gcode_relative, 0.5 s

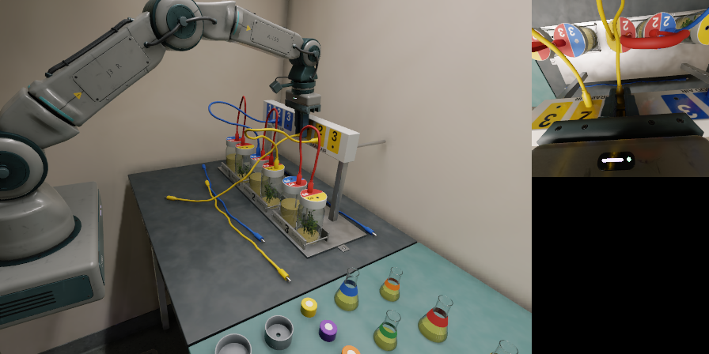R 729 99 242, 9 0 -100, -5 100 0, 12. Base. Camera 231 -598 495, 44 79 -43, 89 -46 6

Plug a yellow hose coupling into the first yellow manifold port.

G91 G1 X11.9 Y0.2 Z-1.3 A0.3 B-3.0 C0.2 S0.0
